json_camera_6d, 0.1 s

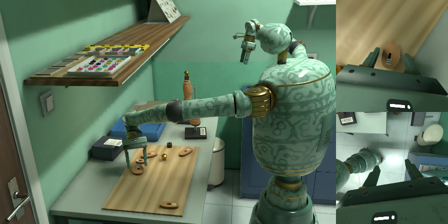R 460 -307 2058, -18 94 28, -8 -29 95, 70. L -140 239 1543, 14 98 -14, -98 12 -17, 66. Base. Camera 843, -5 -92 -38
{"right": {"position": [0.460, -0.307, 2.058], "rotation": [-0.980, -0.155, -0.127, -0.077, -0.294, 0.953], "gripper": 0.070}, "left": {"position": [-0.140, 0.239, 1.543], "rotation": [0.153, -0.162, -0.975, -0.978, 0.119, -0.173], "gripper": 0.066}, "base": [0.000, 0.000, 0.000]}

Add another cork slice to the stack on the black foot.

{"right": {"position": [0.460, -0.307, 2.059], "rotation": [-0.980, -0.154, -0.127, -0.077, -0.294, 0.953], "gripper": 0.070}, "left": {"position": [-0.140, 0.246, 1.546], "rotation": [0.153, -0.161, -0.975, -0.978, 0.118, -0.173], "gripper": 0.066}, "base": [0.000, 0.000, 0.000]}
